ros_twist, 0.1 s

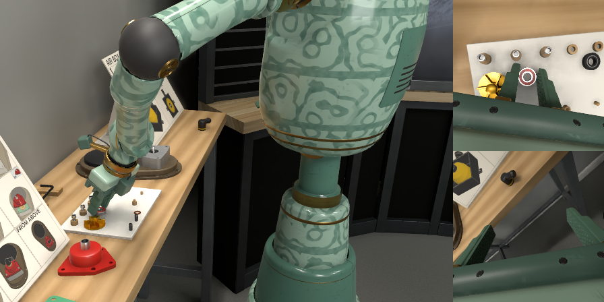R 324 -306 954, 73 29 -62, 4 -92 -39, 110. L 343 421 887, 47 5 -88, 10 -100 0, 27. Base. Camera -426 1113 1422, 50 -79 -37, -84 -55 4

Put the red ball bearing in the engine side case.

right_twist: {linear: {x: 0.000, y: 0.000, z: 0.000}, angular: {x: 0.00, y: 0.00, z: 0.00}}
right_gripper: {position: 0.110}
left_twist: {linear: {x: 0.001, y: 0.001, z: 0.145}, angular: {x: 0.00, y: 0.00, z: 0.00}}
left_gripper: {position: 0.000}
cmd_vel: {linear: {x: 0.000, y: 0.000}, angular: {z: 0.00}}
